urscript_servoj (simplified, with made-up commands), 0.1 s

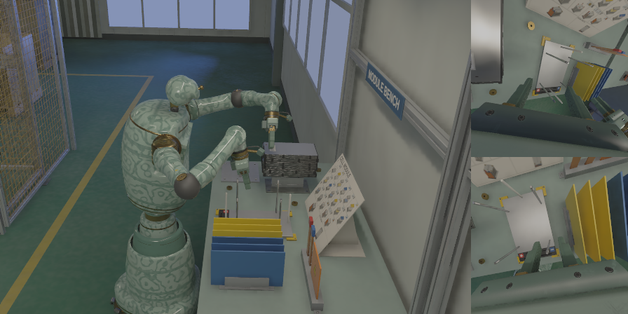R joints 100 72 -64 128 -133 127 10, 431 -316 262, 25 -1 -97, 1 -100 1, 34. L joints 110 24 -81 85 -97 91 36, 540 1 291, 0 -50 -86, 1 -86 50, 65. Torso joints 254. Base. Camera 392 -1959 1155, -1 90 -43, 100 2 2
right: servoj([1.7431, 1.2501, -1.1204, 2.2305, -2.3182, 2.2180, 0.1688])
right: rq_move(176)
left: servoj([1.9183, 0.4124, -1.4070, 1.4771, -1.6879, 1.5913, 0.6306])
left: rq_move(104)
set_torso([0.254])
set_base([0.000, 0.000, 0.0000])

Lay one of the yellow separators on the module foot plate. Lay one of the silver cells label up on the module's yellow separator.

right: servoj([1.8988, 1.2649, -1.2988, 2.2282, -2.2597, 2.1435, 0.1932])
left: servoj([1.9171, 0.4126, -1.4073, 1.4779, -1.6883, 1.5903, 0.6311])
